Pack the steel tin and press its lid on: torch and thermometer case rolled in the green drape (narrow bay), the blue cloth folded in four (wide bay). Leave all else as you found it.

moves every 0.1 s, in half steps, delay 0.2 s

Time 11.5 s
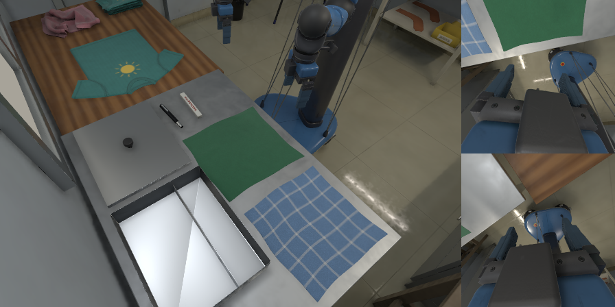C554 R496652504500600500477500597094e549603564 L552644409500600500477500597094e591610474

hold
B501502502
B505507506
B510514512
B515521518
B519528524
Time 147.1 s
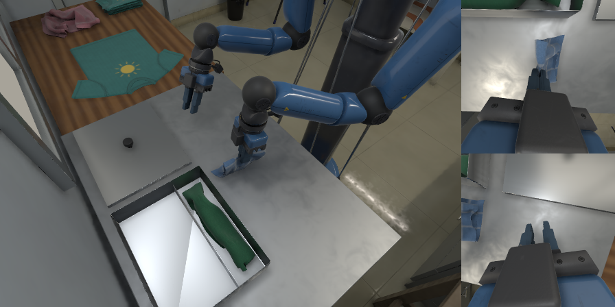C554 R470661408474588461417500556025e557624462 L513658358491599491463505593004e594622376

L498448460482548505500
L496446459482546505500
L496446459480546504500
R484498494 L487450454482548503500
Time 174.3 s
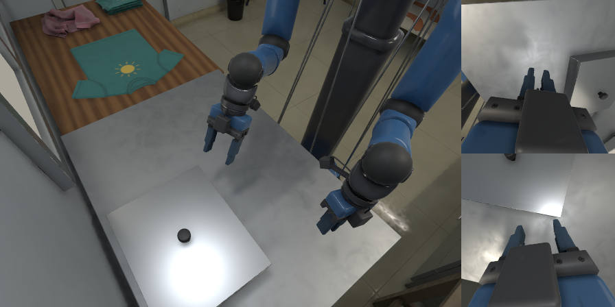C554 R495647353473588461417500556060e537625445 L559654307483598488408480466018e614626374

hold
R499500501
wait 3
R493502478
R483504450
R473506425
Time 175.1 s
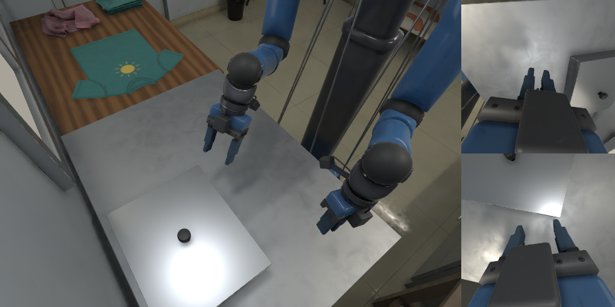C554 R494647352473588462417500556060e536625443 L559654307483598488408480466018e614626374

R469506408499498499500
R466506403
R466508403
R467508404
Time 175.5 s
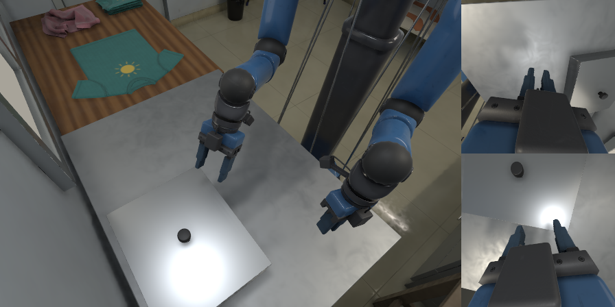C554 R488649335474588461417500556060e530620427 L559654307483598488408480466018e614626374

R467508407
R469518417
R473530434
R479540452
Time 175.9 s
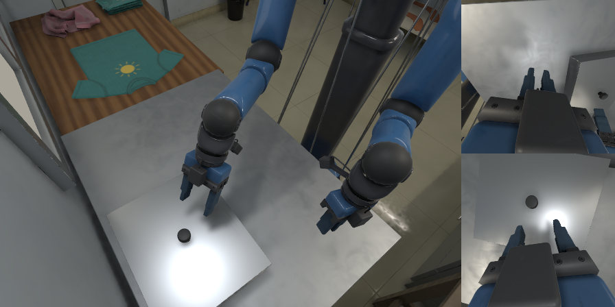C554 R481651314474588461417500556060e523611409 L559654307483598488408480466018e614625374

R482544469
R486542480
R489536485
R494522492
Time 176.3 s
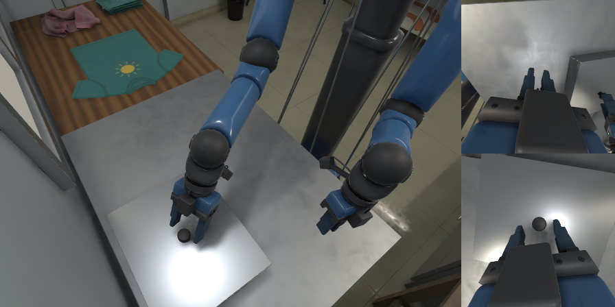C554 R476661305474588461417500556060e520605401 L559654307483598488408480466018e614626374

hold
hold
hold
R501500501500500500460
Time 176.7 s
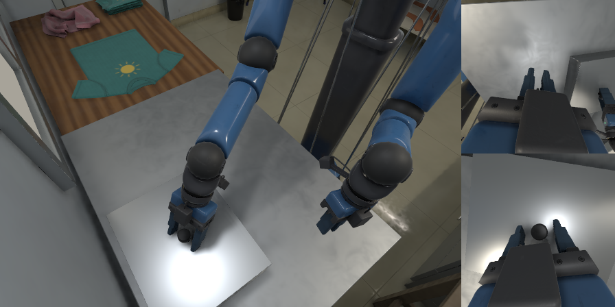C554 R475665303474588461417501556060e519604400 L559654307483598488408480466018e614626374

R500500500500500500460
R500498500500500500460
R500498500
hold
R500500500500500500460
R500500500500500500466
